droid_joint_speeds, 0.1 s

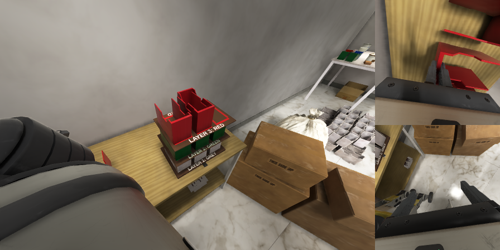R joints 114 115 -85 141 -78 91 -172, 267 -361 405, 37 14 -92, 36 -93 0, 110. L joints 105 134 -123 72 86 -65 -77, -14 683 127, 0 0 -100, -32 -95 0, 8. Torso joints 483. Base. Head 38 43. Camera 105 52 641, 58 45 -68, 62 -79 0

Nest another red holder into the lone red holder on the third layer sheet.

[0.00, 0.01, 0.00, 0.00, 0.00, 0.00, -0.01, 0.00, -0.56, 0.14, 0.74, 0.42, 0.16, -0.40, 0.11, 1.00, 0.000, 0.000, 0.000, 0.00, 0.00, 0.00]
